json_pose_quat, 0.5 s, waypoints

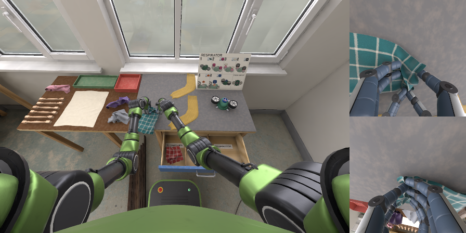R 679 134 788, 18 37 -91, -98 -6 -21, 0, tips 0 -8 145, 12 4 146, -12 3 147. L 688 205 788, 19 -10 -98, 97 -15 21, 28, tips 0 24 145, 12 -22 146, -12 -22 146. Base. Head 0 57. Camera 104 1 1601, 54 0 -84, 0 -100 0
{"right": {"position": [0.679, 0.134, 0.788], "rotation": [0.199, -0.726, 0.656, 0.059], "gripper": 0.000, "thumb": [0.000, -0.008, 0.145], "index": [0.012, 0.004, 0.146], "middle": [-0.012, 0.003, 0.147]}, "left": {"position": [0.688, 0.205, 0.788], "rotation": [0.102, 0.756, 0.645, 0.042], "gripper": 0.028, "thumb": [0.000, 0.024, 0.145], "index": [0.012, -0.022, 0.146], "middle": [-0.012, -0.022, 0.146]}, "base": [0.000, 0.000, 0.000], "head": [0.002, 0.999]}

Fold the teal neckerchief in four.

{"right": {"rotation": [0.199, -0.726, 0.656, 0.058], "thumb": [0.000, 0.003, 0.140], "index": [0.012, -0.005, 0.142], "middle": [-0.012, -0.006, 0.142]}, "left": {"position": [0.694, 0.205, 0.788], "gripper": 0.031, "index": [0.012, -0.023, 0.146], "middle": [-0.012, -0.023, 0.146]}}
